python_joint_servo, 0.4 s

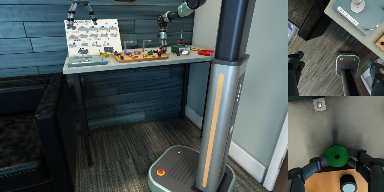R joints 23 20 50 -161 74 26, 506 -426 878, 0 0 -100, -78 63 0, 41, tips 0 -28 146, 12 31 147, -12 30 147. L joints 31 0 84 0 -115 90, 563 239 1105, 0 0 -100, 0 -100 0, 126, tips 0 75 145, 12 -74 147, -12 -74 147. Torso joints 941. Base. Camera -300 840 1124, 57 -72 -39, -79 -62 -1
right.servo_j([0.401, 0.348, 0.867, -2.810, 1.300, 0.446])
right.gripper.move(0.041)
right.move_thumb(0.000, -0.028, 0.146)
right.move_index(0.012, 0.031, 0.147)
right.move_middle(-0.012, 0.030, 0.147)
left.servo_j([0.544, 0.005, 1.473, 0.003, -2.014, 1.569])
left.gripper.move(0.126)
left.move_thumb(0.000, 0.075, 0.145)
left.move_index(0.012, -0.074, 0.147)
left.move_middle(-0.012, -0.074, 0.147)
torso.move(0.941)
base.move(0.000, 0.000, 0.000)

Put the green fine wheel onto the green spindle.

right.servo_j([0.347, 0.390, 1.043, -2.772, 1.421, 0.489])
right.gripper.move(0.027)
right.move_thumb(0.000, -0.014, 0.142)
right.move_index(0.012, 0.020, 0.144)
right.move_middle(-0.012, 0.020, 0.145)
left.servo_j([0.544, 0.005, 1.475, 0.003, -2.015, 1.570])
